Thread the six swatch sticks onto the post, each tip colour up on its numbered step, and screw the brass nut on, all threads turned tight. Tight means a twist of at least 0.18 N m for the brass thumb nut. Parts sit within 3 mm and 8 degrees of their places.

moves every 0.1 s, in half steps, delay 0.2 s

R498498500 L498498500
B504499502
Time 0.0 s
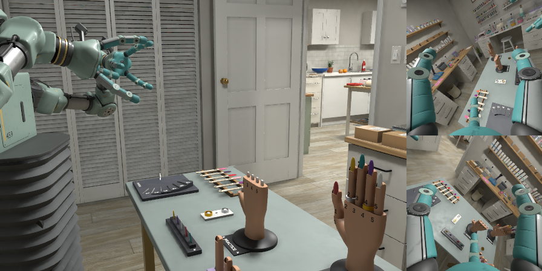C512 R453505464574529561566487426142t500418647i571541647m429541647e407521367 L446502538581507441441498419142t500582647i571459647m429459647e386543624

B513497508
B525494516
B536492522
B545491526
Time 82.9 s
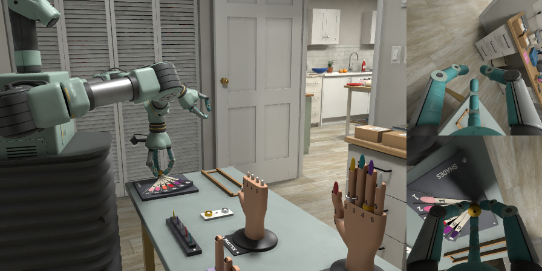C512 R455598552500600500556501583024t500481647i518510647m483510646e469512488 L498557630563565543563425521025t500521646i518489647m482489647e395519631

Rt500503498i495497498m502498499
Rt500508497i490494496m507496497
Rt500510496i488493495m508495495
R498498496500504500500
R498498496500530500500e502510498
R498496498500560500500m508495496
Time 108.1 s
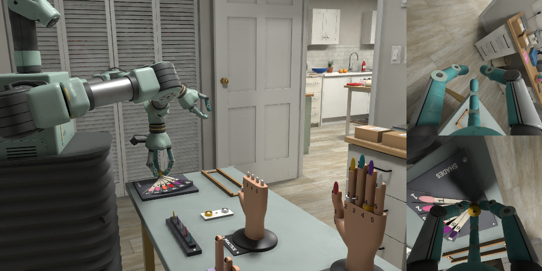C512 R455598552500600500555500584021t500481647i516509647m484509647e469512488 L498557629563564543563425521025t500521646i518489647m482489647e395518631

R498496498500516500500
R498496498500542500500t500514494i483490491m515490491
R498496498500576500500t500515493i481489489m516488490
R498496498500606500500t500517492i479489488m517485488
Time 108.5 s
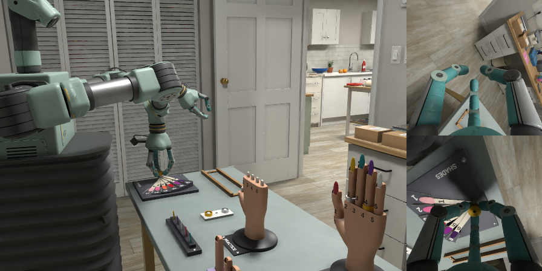C512 R455598552500600500560500580020t500482647i516508646m485510646e469513488 L498557629563564543563425521025t500521646i518489647m482489647e395518631

R500496496500626500500i478492488m516483488e507520495
R500496496500634500500i478495489m514479488
R499496494500636500500i478497489m510476489
R498496496500634498500
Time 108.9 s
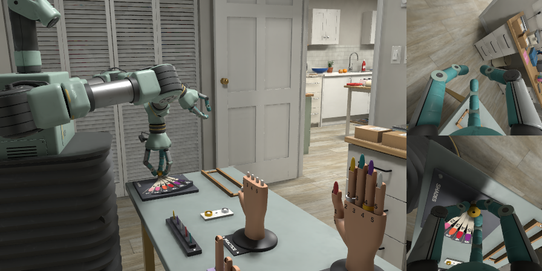C512 R455599553500600500597501526018t500483646i516504646m489515645e469514488 L498557630563565543563425521025t500521646i518489647m482489647e395518631

R498496496500634498500
R496496496500634500500
R497496494500636500500i479496489m515481488
R497496494500636500500
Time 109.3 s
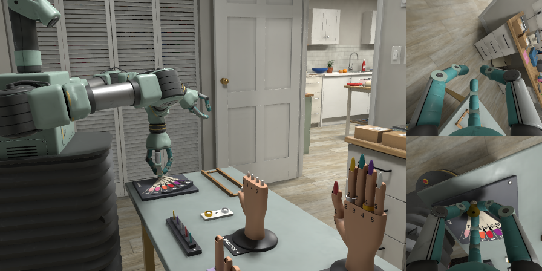C512 R455598553500600500583500444018t500482647i514506646m485510646e470517487 L498557630563565543563425521025t500521646i518489647m482489647e395518631

R494496495500634500500e505526494
R494496495500634500500
R494496497500634500500
R494496497500634500500
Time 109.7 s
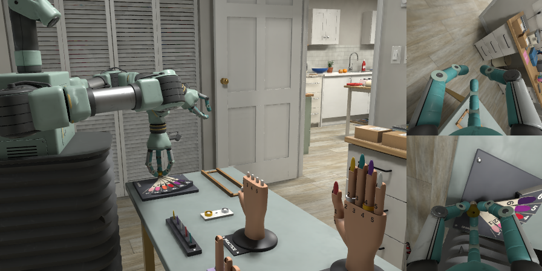C512 R456599552500600500512500401018t500483647i513507646m483509646e471520486 L498557629563565543563425521025t500521646i518489647m482489647e395518631

R494496497500634500500
R496496500500634500500
R496496500500624500500i480496490e500532498
R496496500500606500500
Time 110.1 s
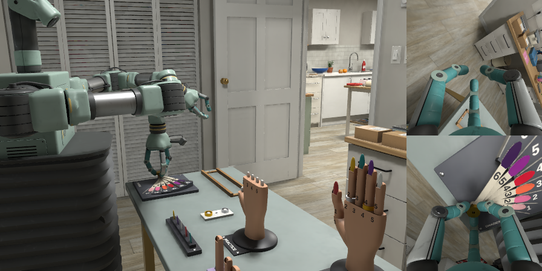C512 R455599552500600500433500426018t500483647i514507646m483509646e472524485 L498557629563564543563425521025t500521646i518489647m482489647e395518631

R496496500500590500500i478498489m517482487
R498496500500578500500
R498496500500568500500
R498496500500558500500
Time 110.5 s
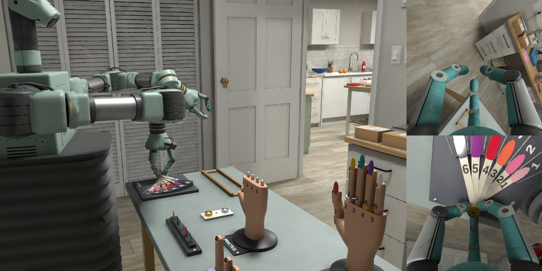C512 R455599552500600500402499483018t500483646i514506646m484509646e472529484 L498557629563565543563425521025t500521646i518489647m482489647e395518631

R498496500500548498500
R498496498500540500500
R496496496500530500500i474500488m516480487
hold
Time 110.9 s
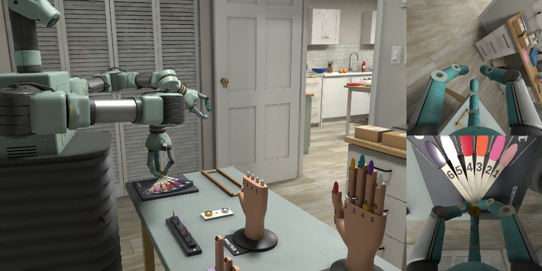C512 R455599553500600500402500517019t500483646i518505647m486510646e472531484 L498557630563565543563425521025t500521646i518489647m482489647e395518631

Ri471503487m514479487
Rt500514492i470502486m516486488
Rm517496491
Rt501510495i473497487m511508499
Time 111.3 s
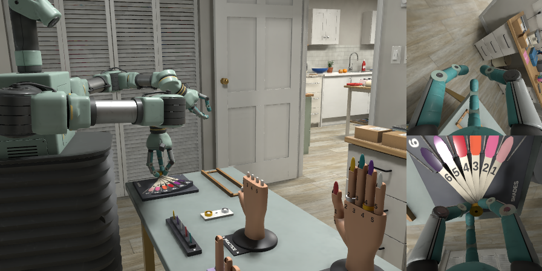C512 R456599553500600501404500526016t500486646i520506647m487494641e472532484 L498557630563565543563425521025t500521646i518489647m482489647e395518631

Ri475493487m510511501
Rt500510495i476490486m512512500
Rt500505497i487495494m506504500
R487498505t500500499i500501500m500500499
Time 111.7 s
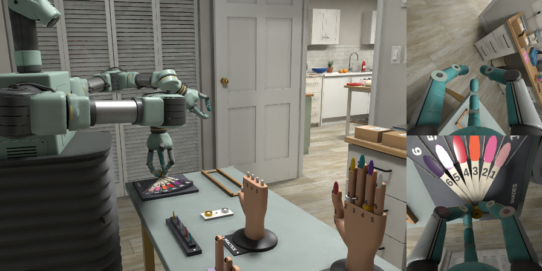C512 R457598551500600500404500528012t500489644i514509646m489491639e473532483 L498556629563564543563425520025t500521646i518489647m482489647e395518631

Rt500499500i501502500m499501500
Rt500498499i501503499m497503500
Rt500498499i501504499m497504501
Rt500493500i505505500m491509504
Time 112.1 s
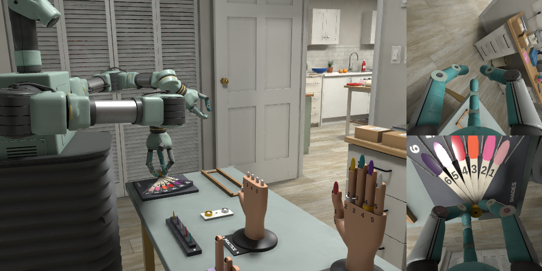C512 R456598552500600500404500528018t500485645i518508647m488489638e472532484 L498557630563564543563425521025t500521646i518489647m482489647e395518631

Rt500490501i507504500m488517507
Rt500490501i505502500m486519508
R498498498500500500500t500495501m491521506
Rm499510503
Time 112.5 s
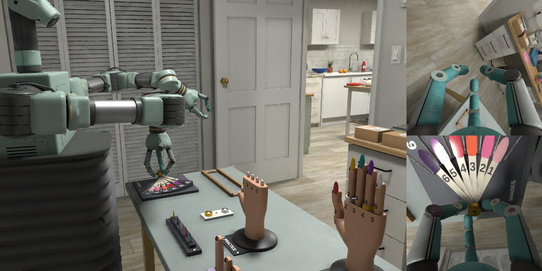C512 R455598552500600500404500528032t500476646i522514646m478501643e472532484 L498557630563565543563425521025t500521646i518489647m482489647e395518631

R498494498m503503500
R498488498
R498482498
R498478498
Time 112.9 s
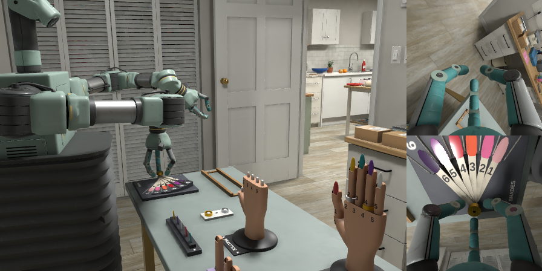C512 R455598552500600500404500528040t500473646i524514646m475514647e472532484 L498557630563564543563425521025t500521646i518489647m482489647e395518631

R498480498
hold
R498494498500486500500
R498496498500462500500
